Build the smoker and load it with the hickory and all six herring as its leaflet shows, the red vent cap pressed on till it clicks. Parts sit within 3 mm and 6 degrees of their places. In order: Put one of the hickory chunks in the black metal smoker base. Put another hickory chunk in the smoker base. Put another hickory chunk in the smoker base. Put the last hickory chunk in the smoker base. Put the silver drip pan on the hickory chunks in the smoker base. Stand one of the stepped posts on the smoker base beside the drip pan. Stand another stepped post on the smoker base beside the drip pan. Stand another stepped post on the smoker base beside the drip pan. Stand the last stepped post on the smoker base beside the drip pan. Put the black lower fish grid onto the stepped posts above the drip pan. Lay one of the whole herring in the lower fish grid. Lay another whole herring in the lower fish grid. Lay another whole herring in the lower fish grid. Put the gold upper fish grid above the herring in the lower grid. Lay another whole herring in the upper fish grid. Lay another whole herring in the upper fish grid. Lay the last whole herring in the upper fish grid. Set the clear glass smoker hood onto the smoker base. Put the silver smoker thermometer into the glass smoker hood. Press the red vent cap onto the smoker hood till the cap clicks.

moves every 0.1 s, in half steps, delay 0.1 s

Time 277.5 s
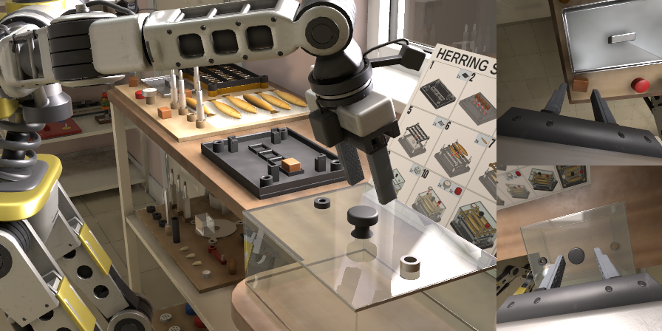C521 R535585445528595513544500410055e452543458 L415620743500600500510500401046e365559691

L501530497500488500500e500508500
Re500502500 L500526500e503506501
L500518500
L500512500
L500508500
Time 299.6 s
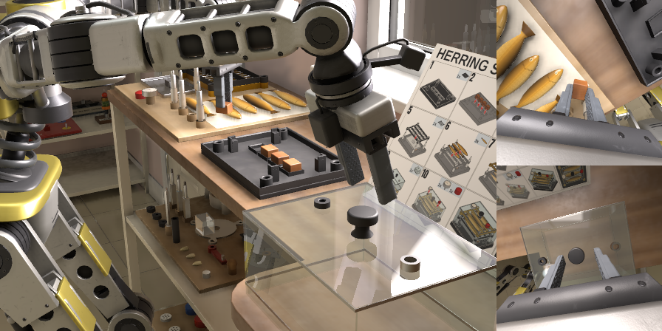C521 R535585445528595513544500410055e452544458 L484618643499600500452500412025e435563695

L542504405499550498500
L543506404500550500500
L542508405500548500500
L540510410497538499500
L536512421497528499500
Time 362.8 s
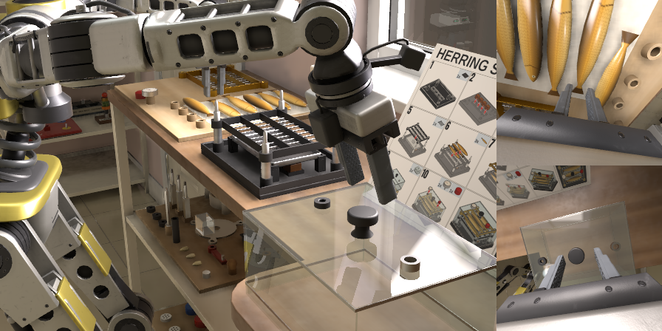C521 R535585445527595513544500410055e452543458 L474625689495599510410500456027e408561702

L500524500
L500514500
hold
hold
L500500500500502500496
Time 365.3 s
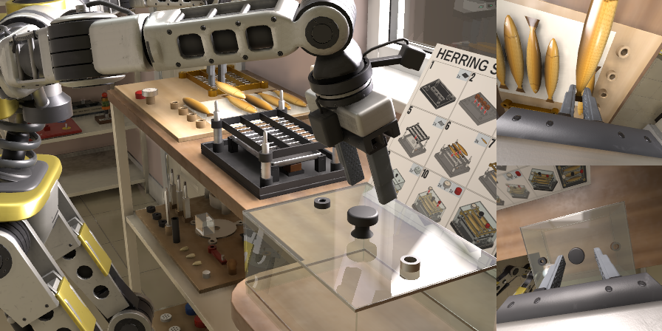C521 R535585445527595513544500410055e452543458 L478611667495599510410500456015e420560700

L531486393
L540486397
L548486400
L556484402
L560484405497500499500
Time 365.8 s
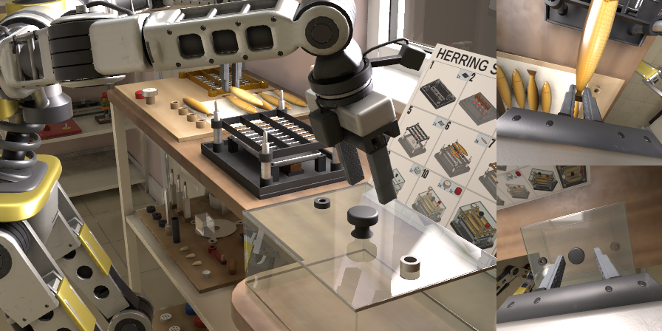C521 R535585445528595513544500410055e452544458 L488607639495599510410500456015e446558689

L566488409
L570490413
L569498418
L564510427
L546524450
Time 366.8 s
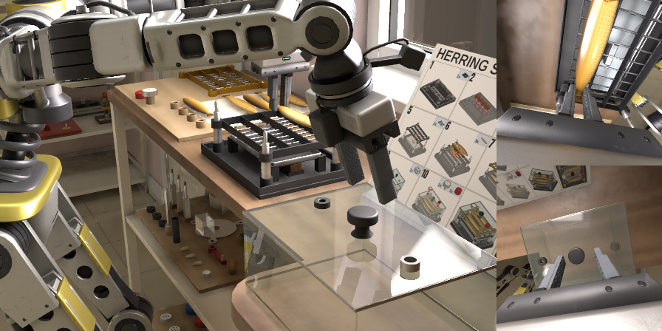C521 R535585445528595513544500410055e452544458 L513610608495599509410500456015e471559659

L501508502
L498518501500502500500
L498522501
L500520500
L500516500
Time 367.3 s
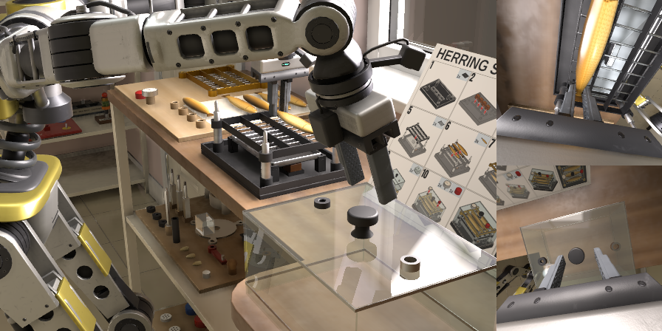C521 R535585445528595513544500410055e452544458 L513613608495599510410500457015e471561660

L500512500
L500508500
hold
hold
L500500500
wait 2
L500500500500500500510
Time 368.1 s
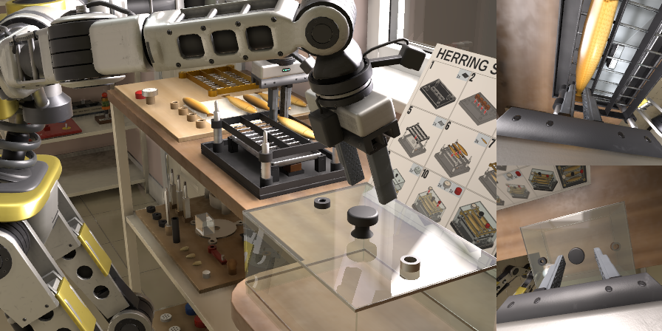C521 R535585445528595513544500410055e452544458 L513616608495599510410500457015e471562660

L500500500500500500506
hold
hold
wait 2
L500490500
Re502500499 L500470500e498478501
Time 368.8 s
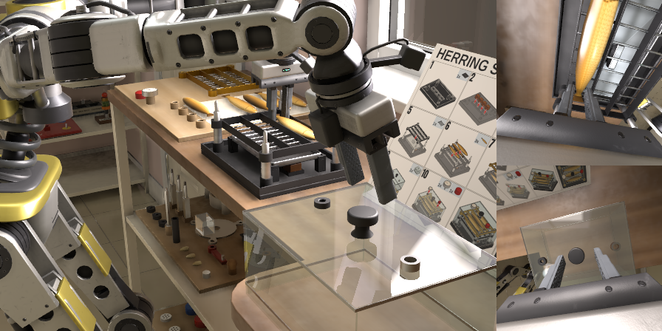C521 R535585445528595513544500410055e452544458 L513616608495599510410500457021e471562660

L499444507
L496424518
L489422539500500500506
L480434566e466452553
L473456590e453464571
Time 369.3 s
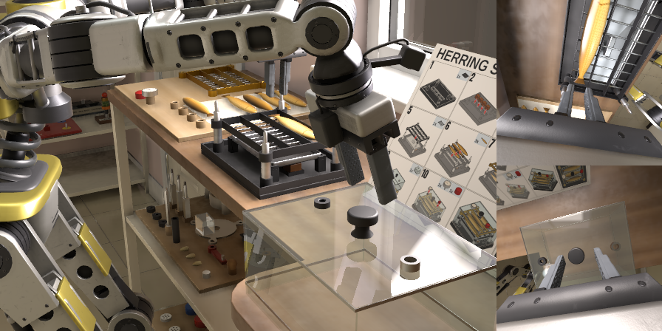C521 R535585445527595513544500410055e452544458 L512601612496599510410500457025e469554663

L468480601e445488577
L467502604
L470516605500498500500
L470522605
L469528603
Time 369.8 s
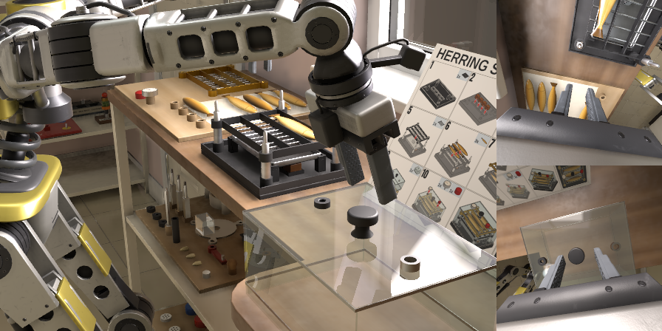C521 R535585445528595514544500410055e452544458 L503596638496599509410500457027e453551682

L470532600
L470534600
L470536600501498502500
L470536600
L470538600
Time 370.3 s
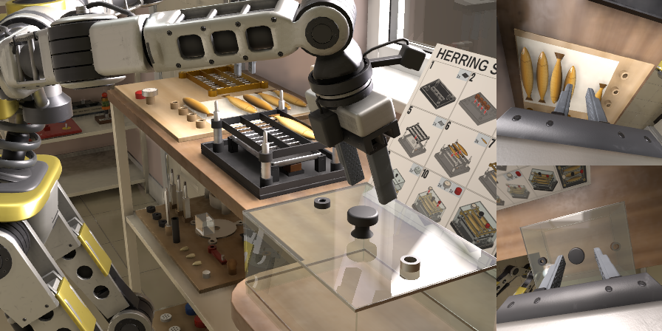C521 R535585445528595514544500410055e452544458 L494605665496599509410500456027e434557696

L469538598
L472538595
L473538590
L477536574
L484532553
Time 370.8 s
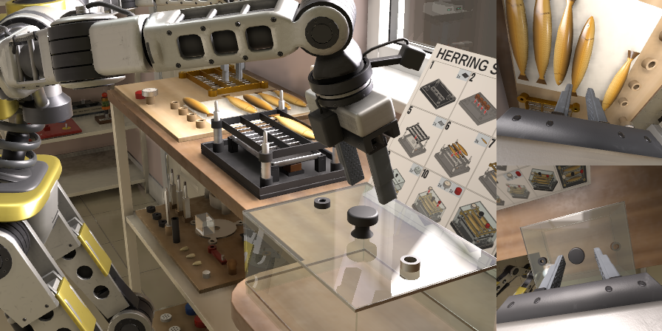C521 R535585445528595514544500410055e452544458 L486615691495599509410500456027e418560701

L491522531
hold
hold
hold
hold
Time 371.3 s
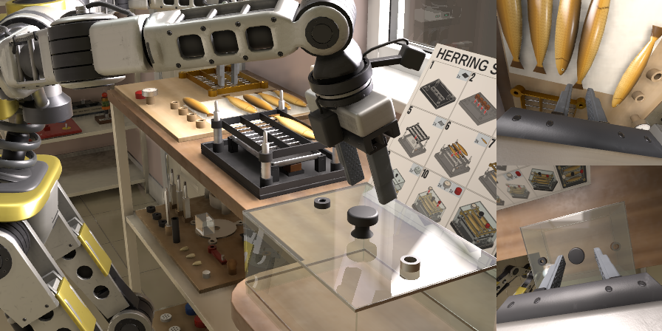C521 R535585445528595513544500410055e452544458 L483620699495599509410500456027e414561702

L502520499
L500538500
L500542500
L500534500
L500524500
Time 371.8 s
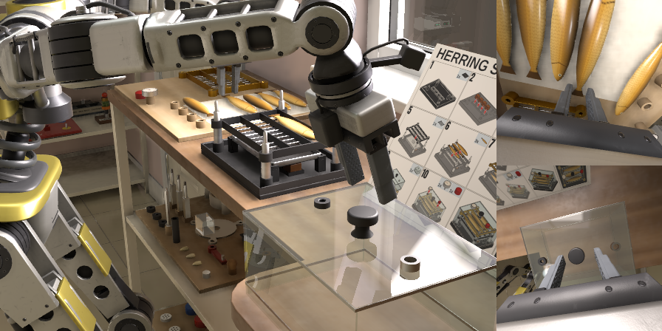C521 R535585445528595513544500410055e452544458 L484627698495599509410500456027e415562701

L500514500
L500506500
hold
hold
L500500500500500500496
hold
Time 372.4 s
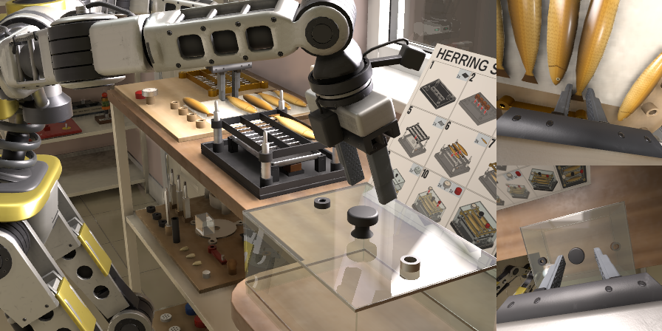C521 R535585445528595513544500410055e452544458 L483630698495599509410500456027e416563701

L500500500500500500496
hold
L500500500500500500496
hold
L500500500500500500496
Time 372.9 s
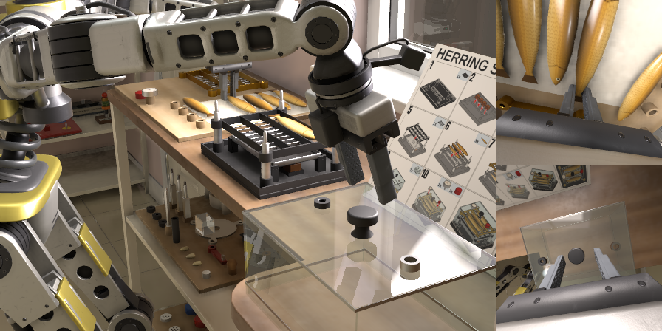C521 R535585445528595513544500410055e452544458 L483630698495599509410500456016e416563701

hold
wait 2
L500480500500500500506
L501460493
L503444470
L502440443
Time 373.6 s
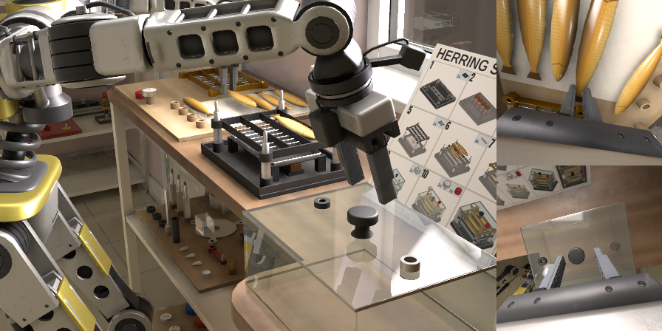C521 R535585445528595513544500410055e452544458 L484624697495599510410500455015e415562701

L506446419
L506458405e533490495
Re500496500 L507468398e542486490
L508474395
L507478394
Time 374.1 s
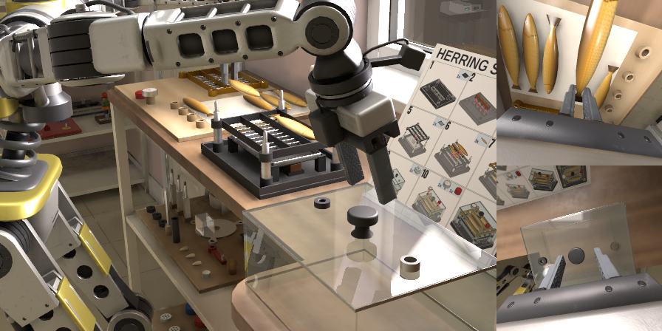C521 R535585445527595513544500410055e452543458 L486612674495599510410500456015e422559700

L507482394
L506484392
L508486391
L509488393e572490457
L507490394e571486451
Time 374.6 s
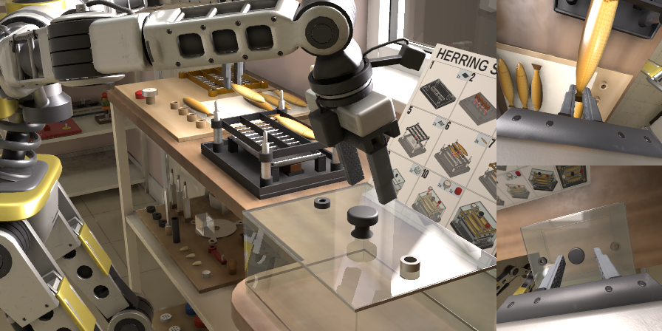C521 R535585445528595513544500410055e452543458 L488608645495599510410500455015e439558693

L507490394e570488444
L506490392e570488435
L508492391
L507498394
L506504401
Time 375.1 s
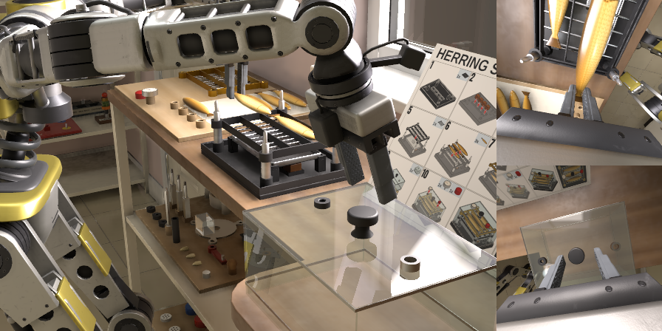C521 R535585445528595513544500410055e452543458 L491606616495599510410500455015e459555677

L506510410
L504516433
L503522458499502498500
L502516481
hold
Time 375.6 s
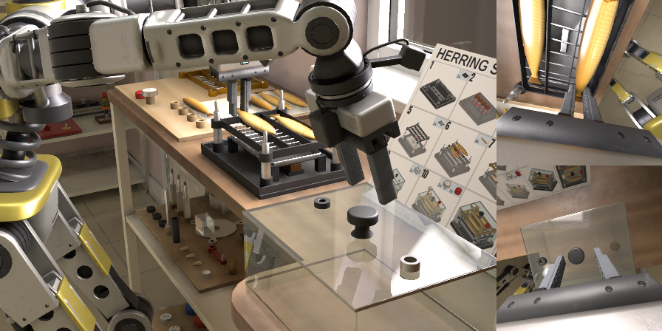C521 R535585445528595513544500410055e452543458 L492609598495599510410500456015e470556661

L500500500
hold
L500502500
L500508500498498501500
L501516502
L501520502
L500520500
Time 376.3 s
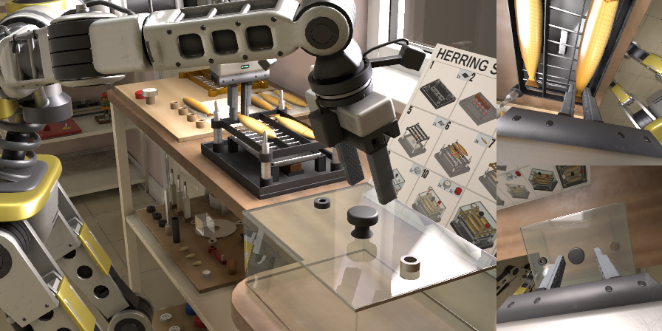C521 R535585445528595513544500410055e452543458 L492611598495599509410500455015e470557661

L500516500
L500512500
L500508500
hold
hold
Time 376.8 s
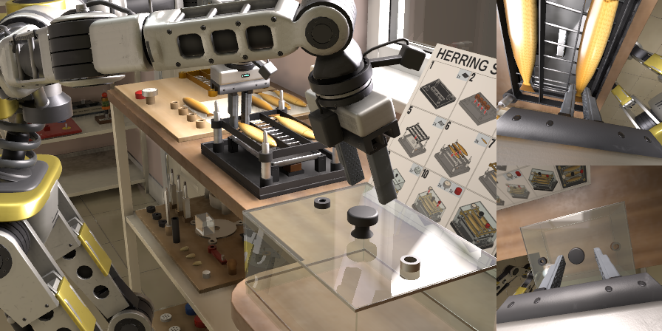C521 R535585445528595513544500410055e452543458 L492615598495599509410500455015e470560661

hold
L500500500500500500510
L500500500500500500506
hold
hold
L500490500
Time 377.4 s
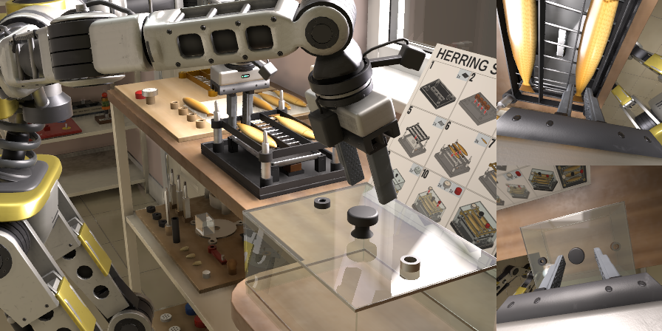C521 R535585445528595513544500410055e452543458 L492616598495599509410500455021e470560661

L500474500
L500460513
L502454539499500498500
L504466565496500497506
L507486586495500498500
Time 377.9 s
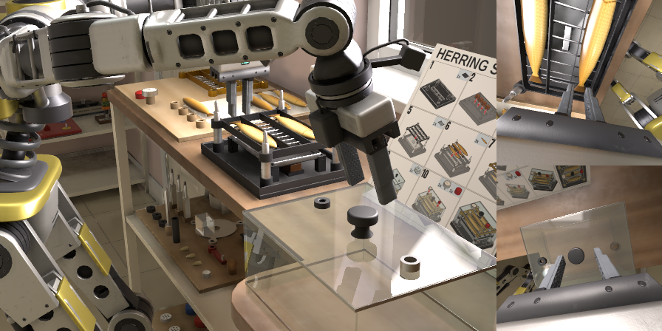C521 R535585444528595514544500410055e452543458 L493608602496600509410500455021e468556664

L507506597492500497500
L503516599492500497500
L495518597492500497500
L486518597491500496500
L476518595493500495500
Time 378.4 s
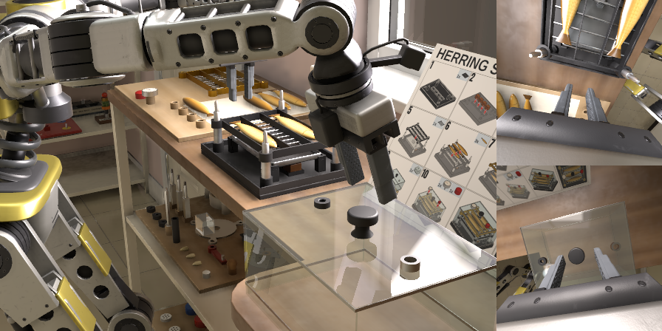C521 R535585445528595514544500410055e452543458 L493609627499600502410499455027e452559684

L465518591494500496500
L456518587492500497500
L450518583492498497500
L448520578494498496500
L450522570494500496500
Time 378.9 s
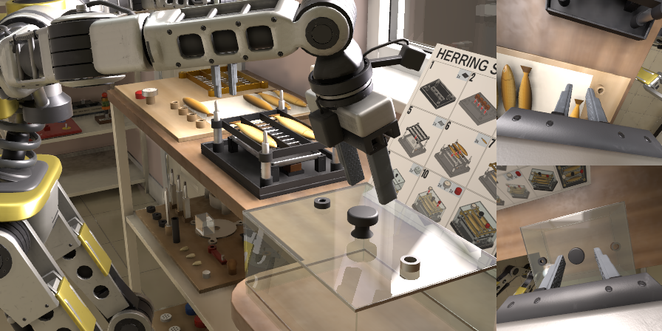C521 R535585445527595514544500410055e452543458 L482614651503600494411500455027e425561699

L459524556
L472526539497500499500
L486520521
L493510508
hold
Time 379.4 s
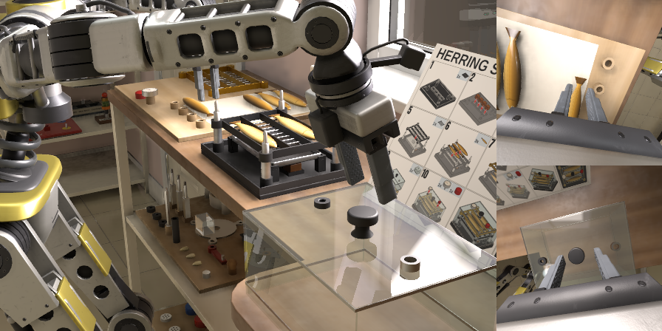C521 R535585445528595513544500410055e452543458 L473620663505599490411500455027e406561702

hold
hold
L500518500
L500536500
L500542500
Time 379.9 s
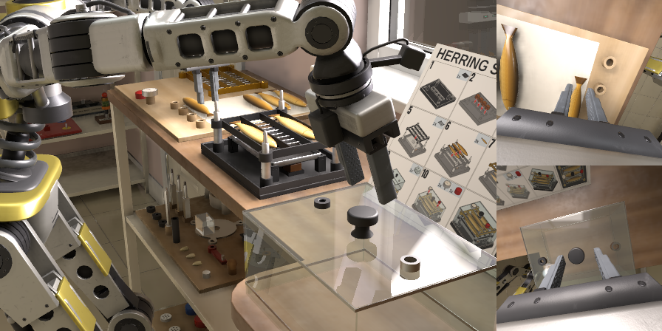C521 R535585445528595513544500410055e452543458 L472623663505599491411500455027e406561702

L500534500
L500524500
L502514499
L500506500
hold
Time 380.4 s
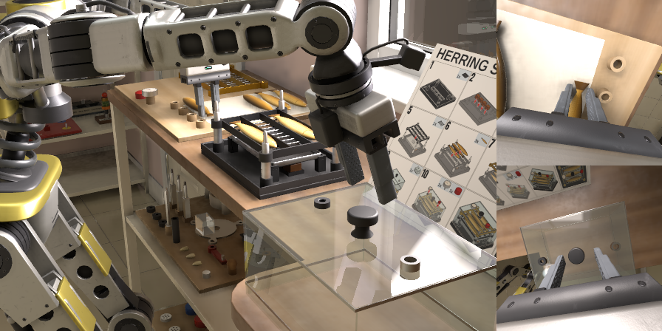C521 R535585445528595513544500410055e452543458 L473630663505599491411500455027e407562702

L500500500500500500496
L500500500
L500500500501500502496
hold
L500500500500500500496
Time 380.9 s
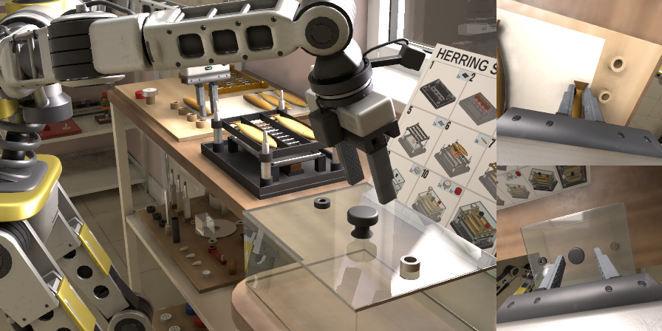C521 R535585445528595513544500410055e452543458 L472630663504600491411500455019e408562702

hold
L500500500500500500496
hold
hold
L500500500500500500506
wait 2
L501482497
L504462491
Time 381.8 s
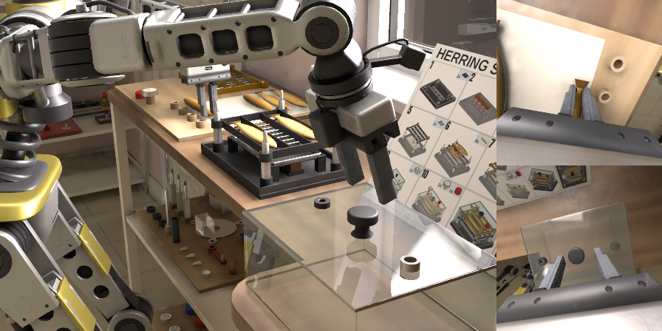C521 R535585445528595513544500410055e452543458 L473630663504599491411500455015e408562702

L516454465
L529456438
Re500500500 L538460420500502500500e582496485
L543466411
L543472407
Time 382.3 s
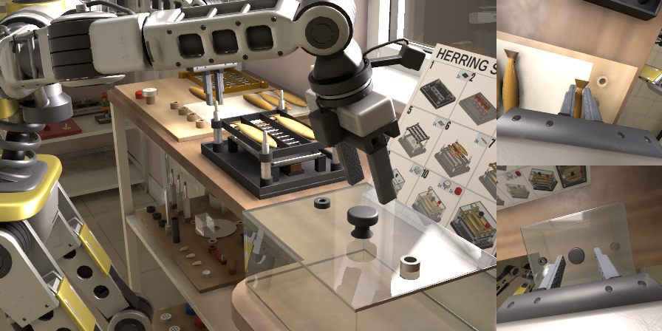C521 R535585445527595513544500410055e452543458 L478619652504599491410500455015e418562701

L543476404
L546476405
L546478405
Re500500500 L543482404e587488436
L543482404
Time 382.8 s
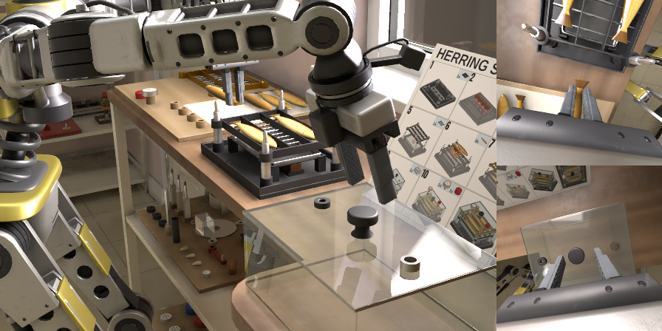C521 R535585445528595513544500410055e452543458 L491612627504599491410500456015e445561690

L543482404
L543484404
L546484405
L546486405
L545488403
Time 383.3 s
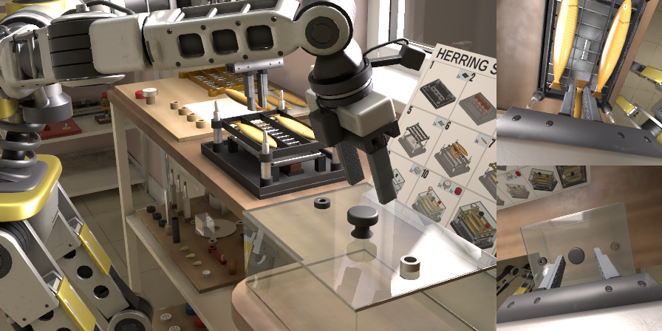C521 R535585445528595513544500410055e452543458 L503608602504600491410499456015e465558669

L544492406
L543498411
L540506419
L528516441
L518522464
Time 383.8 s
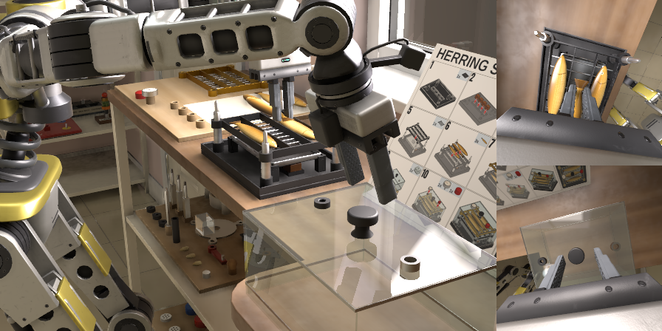C521 R535585445528595513544500410055e452543458 L515607577504599491410499456015e476557644

L509516487
L504506496
hold
hold
L498508501
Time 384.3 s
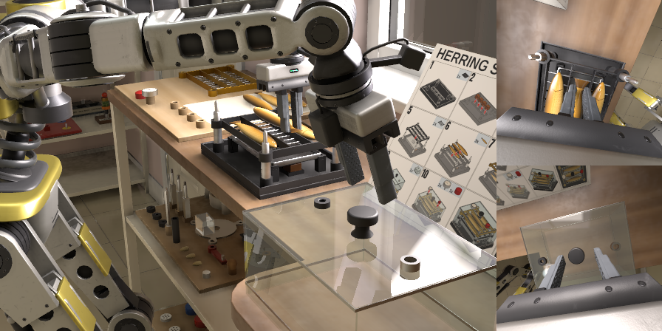C521 R535585445528595513544500410055e452543458 L518610572505599491410500456015e477559639

L499516503
L499520503
L498520501
L500518500
L500514500
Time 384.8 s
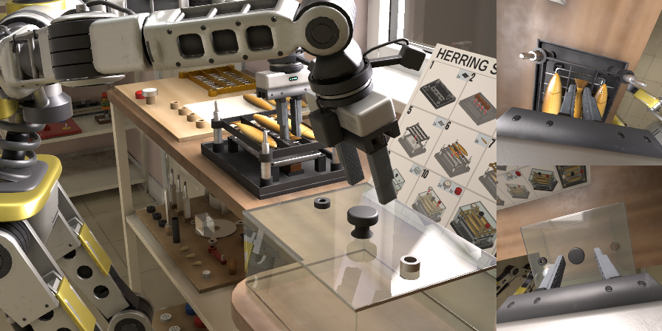C521 R535585445528595513544500410055e452543458 L517614573504599491410500456015e477561639

L500508500
hold
hold
L500500500500500500510
L500500500500498500505
hold
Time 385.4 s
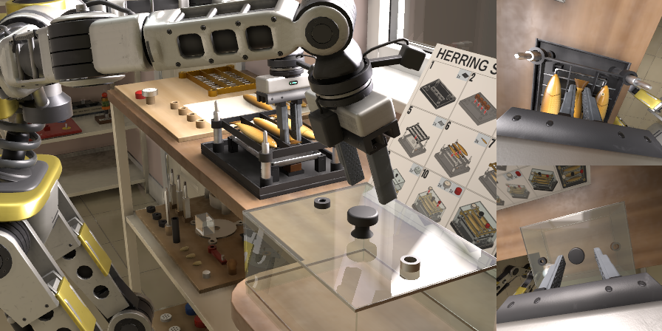C521 R535585445528595513544500410055e452543458 L518616573504599491410500456023e477562639

hold
hold
hold
L500490500
L501470502
L495450516
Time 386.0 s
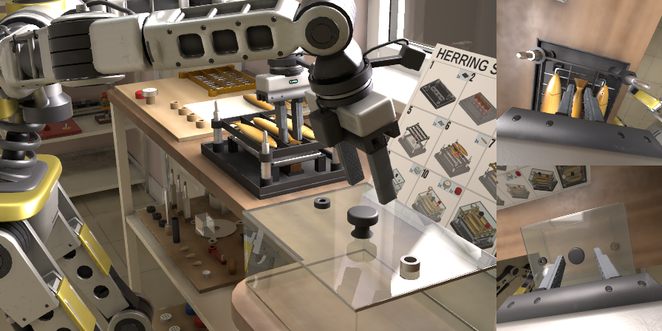C521 R535585445528595513544500410055e452543458 L518614573504599491411500455020e477561639

L485442541
L474450569502500499540
L467468590503502501540
L464484601501502502537e465488599
L464496606501500502500
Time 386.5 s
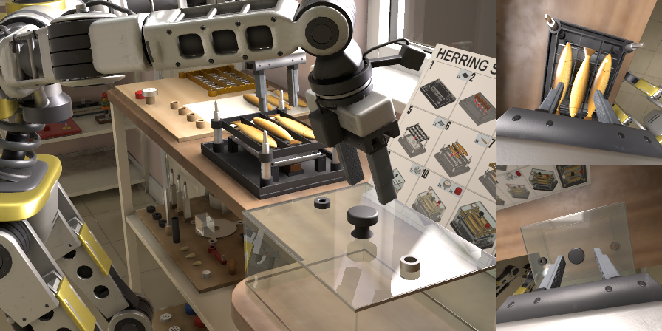C521 R535585445528595514544500410055e452543458 L511602589505600492410501455062e474555653

L462502607504500503500
L462506607
L461510605
L462512607502500504500
L464512606
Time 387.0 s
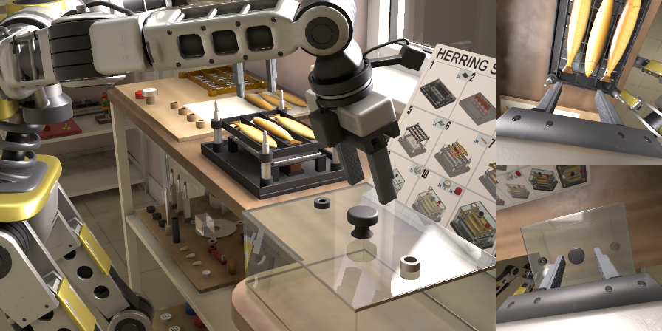C521 R535585445528595514544500410055e452544458 L501603617504600493410501456062e459556677

L466512607504500503500
L469512607
L471512607
L471512607503502501500
L474512607e421500535
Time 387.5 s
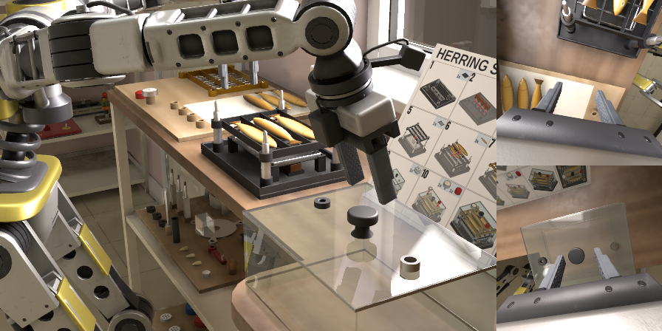C521 R535585445528595514544500410055e452544458 L491606645503600494410500456062e438559694

L476512608503500501500
L479512609
L482512610504500503500
L484512611
L486512610
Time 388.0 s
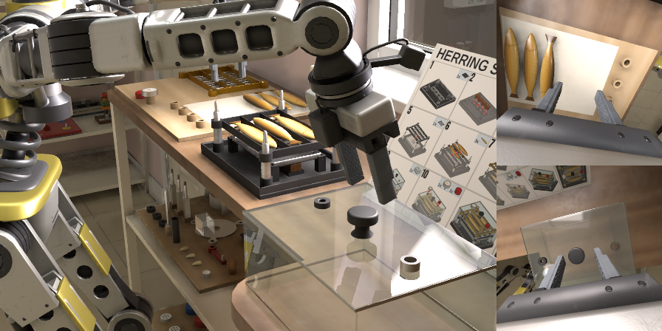C521 R535585445528595513544500410055e452543458 L485610674502600496410500456062e418560701

L488510609503500501500
L489510611
L491512610503500501500
L491512612503500501500
L493512611
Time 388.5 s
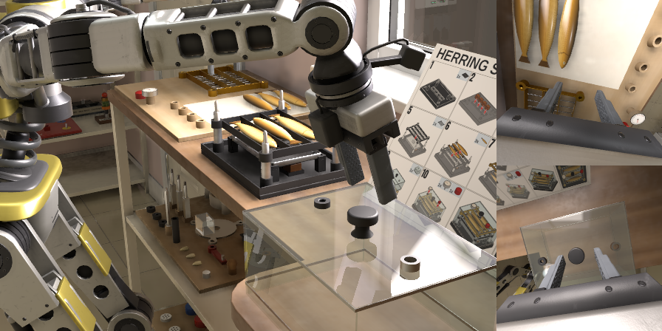C521 R535585445528595513544500410055e452543458 L481613704501600498410500456062e409560702

L495514610504500500500
L494516608
L495516606
L495516601503500501500
L496520585
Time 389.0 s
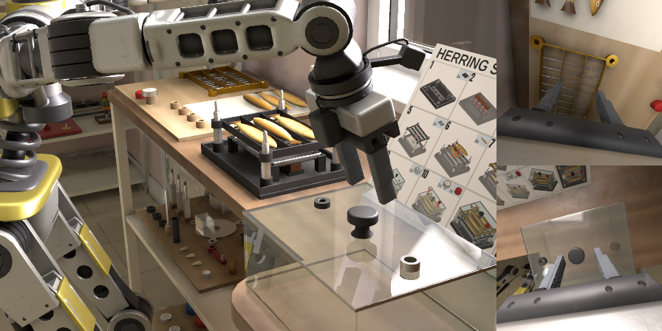C521 R535585445528595513544500410055e452543458 L478617733500600499410500456062e412561702

L498522559
L502516535e525498496
L503508514
L502500504
hold
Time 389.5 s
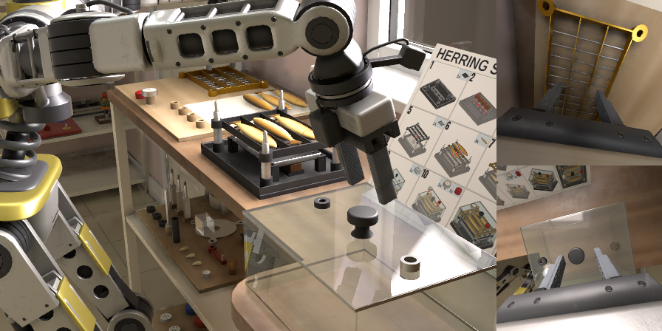C521 R535585445528595513544500410055e452543458 L477620744500600500410500456062e420562700

hold
L504514496
L505530493
L504534494
L502528499
L500522500
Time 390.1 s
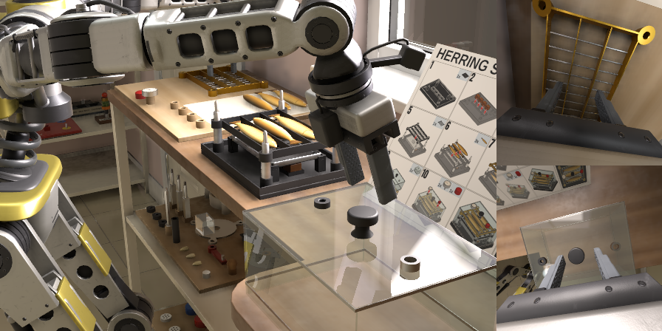C521 R535585445528595513544500410055e452543458 L478625743500600500410500456062e421563700

L500516500
L500510500
hold
hold
L498500501500500500460
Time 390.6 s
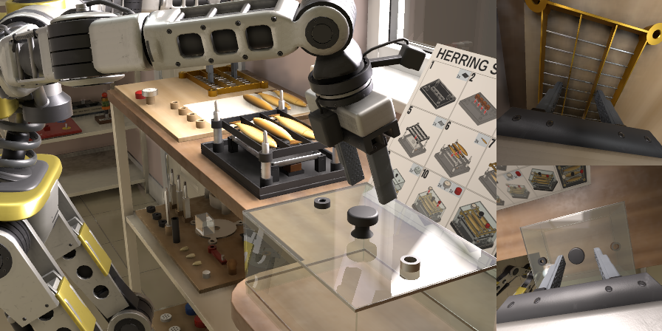C521 R535585445528595513544500410055e452543458 L478629743500600500410500456062e421564700

L498500501500500500460
L500500500500500500460
hold
hold
L500500500500500500460
L500500500500500500490
L500500500500500500490
L500500500500500500490
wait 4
L500482496
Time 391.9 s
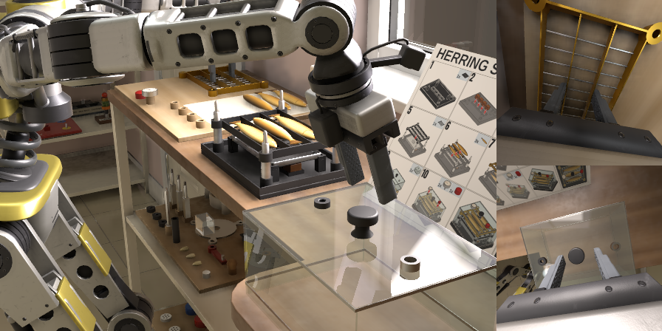C521 R535585445528595513544500410055e452543458 L478629743500600500410500456048e421564700

L503462487
L509450460
L514450430
L515456410
L518462402
